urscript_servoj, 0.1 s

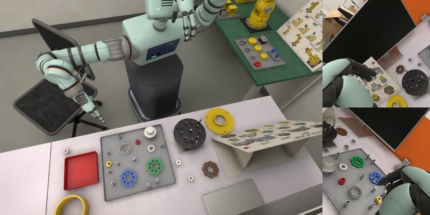R joints -29 83 80 120 134 -95 52, 406 -416 205, -3 22 -98, 100 6 -2, 61, tips 13 -11 103, 13 89 104, 5 37 63. L joints 170 36 -75 72 161 -138 128, 402 -59 471, 0 0 -100, -100 0 0, 81, tips 13 10 103, 18 -89 104, 3 -90 105. Torso joints 83. Base. Camera 827 -345 832, -45 23 -86, 45 90 1
servoj([-0.5073, 1.4485, 1.4014, 2.0969, 2.3455, -1.6511, 0.9000]) # right
rq_move(63) # right
set_thumb([0.013, -0.011, 0.103]) # right
set_index([0.013, 0.089, 0.104]) # right
set_middle([0.005, 0.037, 0.063]) # right
servoj([2.9641, 0.6264, -1.3102, 1.2588, 2.8015, -2.4102, 2.2370]) # left
rq_move(0) # left
set_thumb([0.013, 0.010, 0.103]) # left
set_index([0.018, -0.089, 0.104]) # left
set_middle([0.003, -0.090, 0.105]) # left
set_torso([0.083])
set_base([0.000, 0.000, 0.0000])

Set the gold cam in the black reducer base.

servoj([-0.2979, 1.5145, 1.1426, 2.0643, 2.2818, -1.6013, 0.9283]) # right
rq_move(62) # right
set_thumb([0.013, -0.010, 0.103]) # right
set_index([0.014, 0.089, 0.104]) # right
set_middle([0.005, 0.037, 0.062]) # right
servoj([2.9654, 0.6250, -1.3065, 1.2544, 2.8063, -2.4191, 2.2416]) # left
set_torso([0.082])
